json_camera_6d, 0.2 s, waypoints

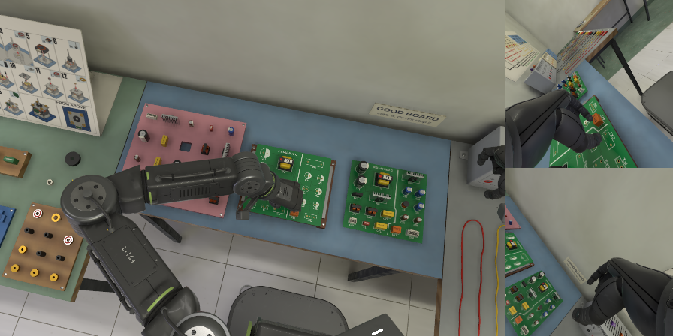R 400 15 683, 0 32 95, -4 -95 32, 29, tips 13 10 104, 12 68 105, 6 37 63, -8 34 56, -18 32 50. L 80 96 961, 0 31 95, -98 -18 6, 13, tips 12 -21 104, 13 -56 106, 6 -37 57, -9 -34 50, -18 -34 45. Base. Camera 1009, 0 -32 -95
{"right": {"position": [0.400, 0.015, 0.683], "rotation": [-0.999, 0.039, -0.012, -0.041, -0.947, 0.320], "gripper": 0.029, "thumb": [0.013, 0.010, 0.104], "index": [0.012, 0.068, 0.105], "middle": [0.006, 0.037, 0.063], "ring": [-0.008, 0.034, 0.056], "little": [-0.018, 0.032, 0.050]}, "left": {"position": [0.080, 0.096, 0.961], "rotation": [-0.192, 0.934, -0.302, -0.981, -0.182, 0.062], "gripper": 0.013, "thumb": [0.012, -0.021, 0.104], "index": [0.013, -0.056, 0.106], "middle": [0.006, -0.037, 0.057], "ring": [-0.009, -0.034, 0.050], "little": [-0.018, -0.034, 0.045]}, "base": [0.000, 0.000, 0.000]}

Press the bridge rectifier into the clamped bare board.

{"right": {"position": [0.400, 0.015, 0.684], "rotation": [-0.999, 0.039, -0.011, -0.041, -0.946, 0.321], "gripper": 0.030, "thumb": [0.013, 0.010, 0.104], "index": [0.012, 0.068, 0.105], "middle": [0.006, 0.037, 0.062], "ring": [-0.008, 0.034, 0.055], "little": [-0.018, 0.033, 0.050]}, "left": {"position": [0.001, 0.081, 0.963], "rotation": [-0.191, 0.929, -0.317, -0.982, -0.182, 0.059], "gripper": 0.000, "thumb": [0.014, -0.036, 0.100], "index": [0.015, -0.041, 0.101], "middle": [0.006, -0.037, 0.060], "ring": [-0.009, -0.034, 0.054], "little": [-0.018, -0.033, 0.048]}, "base": [0.000, 0.000, 0.000]}
